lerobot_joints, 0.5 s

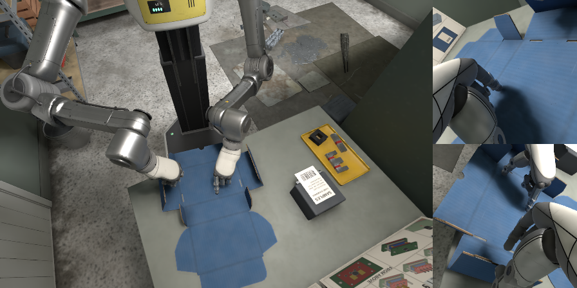R joints 48 43 -58 104 67 -73 -18, 588 -152 92, -4 -32 -95, 16 93 -32, 13, tips 16 30 122, 18 72 124, 7 47 79, -11 43 70. L joints 19 12 -37 98 13 -68 15, 596 43 14, 0 -1 -100, -86 52 -1, 74, tips 9 11 132, 16 -112 134, 7 -47 80, -11 -44 71. Torso joints 878. Base. Camera 896 -22 766, -51 9 -86, 22 97 -3
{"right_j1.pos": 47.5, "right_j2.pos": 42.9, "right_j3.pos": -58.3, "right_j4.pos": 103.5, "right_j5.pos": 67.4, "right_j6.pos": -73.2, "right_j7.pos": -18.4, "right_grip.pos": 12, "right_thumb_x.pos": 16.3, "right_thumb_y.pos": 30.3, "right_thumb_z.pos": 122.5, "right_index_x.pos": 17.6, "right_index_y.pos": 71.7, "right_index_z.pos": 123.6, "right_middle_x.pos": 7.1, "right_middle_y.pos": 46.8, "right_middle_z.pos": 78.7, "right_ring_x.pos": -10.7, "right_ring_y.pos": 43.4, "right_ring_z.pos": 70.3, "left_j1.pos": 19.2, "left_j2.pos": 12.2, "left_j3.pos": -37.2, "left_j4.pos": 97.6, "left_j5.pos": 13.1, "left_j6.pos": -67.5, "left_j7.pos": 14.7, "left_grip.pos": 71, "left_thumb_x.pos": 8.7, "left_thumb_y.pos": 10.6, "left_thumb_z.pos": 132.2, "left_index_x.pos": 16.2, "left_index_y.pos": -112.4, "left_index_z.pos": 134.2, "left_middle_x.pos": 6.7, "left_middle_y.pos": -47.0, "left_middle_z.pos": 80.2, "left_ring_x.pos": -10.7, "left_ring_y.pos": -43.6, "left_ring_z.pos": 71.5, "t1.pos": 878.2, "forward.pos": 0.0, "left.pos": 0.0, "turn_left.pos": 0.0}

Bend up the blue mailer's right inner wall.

{"right_j1.pos": 33.4, "right_j2.pos": 42.7, "right_j3.pos": -53.3, "right_j4.pos": 121.0, "right_j5.pos": 42.2, "right_j6.pos": -66.2, "right_j7.pos": 10.6, "right_grip.pos": 29, "right_thumb_x.pos": 14.1, "right_thumb_y.pos": 18.0, "right_thumb_z.pos": 122.4, "right_index_x.pos": 16.5, "right_index_y.pos": 83.0, "right_index_z.pos": 123.6, "right_middle_x.pos": 7.1, "right_middle_y.pos": 47.0, "right_middle_z.pos": 80.1, "right_ring_x.pos": -10.7, "right_ring_y.pos": 43.5, "right_ring_z.pos": 70.6, "left_j1.pos": 18.5, "left_j2.pos": 12.4, "left_j3.pos": -37.2, "left_j4.pos": 96.9, "left_j5.pos": 12.9, "left_j6.pos": -65.4, "left_j7.pos": 14.2, "left_grip.pos": 57, "left_thumb_x.pos": 9.7, "left_thumb_y.pos": 6.1, "left_thumb_z.pos": 133.2, "left_index_x.pos": 16.2, "left_index_y.pos": -111.9, "left_index_z.pos": 134.6, "left_middle_x.pos": 6.7, "left_middle_y.pos": -47.0, "left_middle_z.pos": 79.6, "left_ring_x.pos": -10.7, "left_ring_y.pos": -44.1, "left_ring_z.pos": 71.2, "t1.pos": 877.5, "forward.pos": 0.0, "left.pos": 0.0, "turn_left.pos": 0.0}
